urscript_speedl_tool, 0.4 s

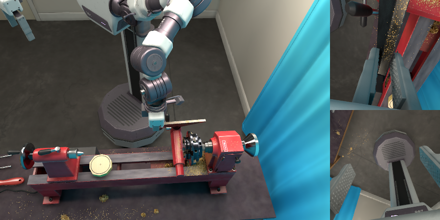R -501 555 717, 0 100 0, -75 0 66, 104. L -14 737 426, -1 100 0, 8 0 -100, 19. Camera 987, 2 83 56, 100 -3 0

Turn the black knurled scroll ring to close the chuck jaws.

speedl(in_tool([0.000, -0.001, 0.000, 0.00, 0.00, 0.00]), a=5) # right
rq_move(0) # right
speedl(in_tool([0.000, 0.001, -0.014, -0.01, 0.00, 0.00]), a=5) # left
rq_move(192) # left
